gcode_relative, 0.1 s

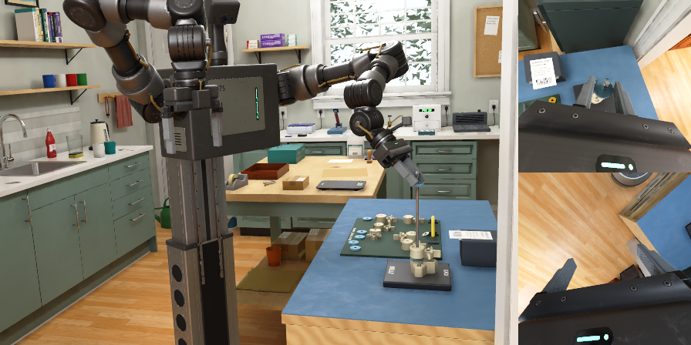R 480 -413 430, 0 0 -100, 0 100 0, 110. L 645 169 273, 70 8 -71, 10 -99 0, 34. Base. Camera 1450 -1097 577, -74 65 -18, 67 74 -5

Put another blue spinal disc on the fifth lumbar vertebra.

T2 G91 G1 X0.0 Y0.2 Z-20.9 A0.0 B0.0 C0.0 S0.4
